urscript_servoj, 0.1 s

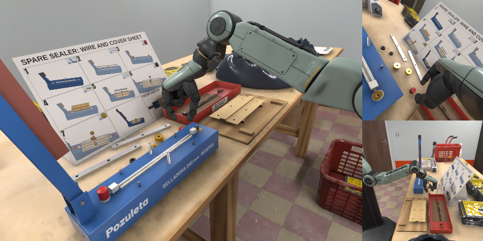R joints -62 24 89 17 -79 -26, 312 588 55, -1 0 -100, 1 100 0, 16, tips 20 32 148, 21 81 150, 8 53 90, -14 49 79. Torso joints 632. Base. Camera -239 406 352, 83 28 -48, 27 -96 -9
servoj([-1.0753, 0.4122, 1.5512, 0.2922, -1.3837, -0.4488])
rq_move(220)
set_thumb([0.020, 0.032, 0.148])
set_index([0.021, 0.081, 0.150])
set_middle([0.008, 0.053, 0.090])
set_ring([-0.014, 0.049, 0.079])
set_torso([0.632])
set_base([0.000, 0.000, 0.0000])

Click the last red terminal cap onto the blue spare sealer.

servoj([-1.0788, 0.4078, 1.5491, 0.2905, -1.3764, -0.4472])
set_index([0.021, 0.080, 0.150])
set_base([0.000, 0.000, 0.0001])
